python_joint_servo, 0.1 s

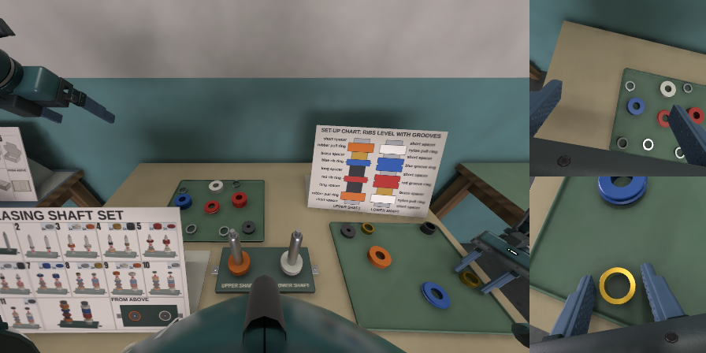R joints 53 78 -82 56 -60 92 -149, 294 -552 845, -29 51 -81, 87 49 0, 48. L joints 129 77 -104 105 -93 77 28, 502 409 1197, 61 0 -79, 0 -100 0, 110. Torso joints 426. Base. Head 0 41. Camera 114 0 1361, 75 0 -66, 0 -100 0
right.servo_j([0.917, 1.358, -1.429, 0.982, -1.042, 1.609, -2.598])
right.gripper.move(0.048)
left.servo_j([2.243, 1.352, -1.815, 1.829, -1.630, 1.344, 0.480])
left.gripper.move(0.110)
torso.move(0.426)
base.move(0.000, 0.000, 0.000)
head.move(-0.001, 0.722)

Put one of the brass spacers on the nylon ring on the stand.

right.servo_j([0.912, 1.354, -1.430, 0.979, -1.043, 1.600, -2.600])
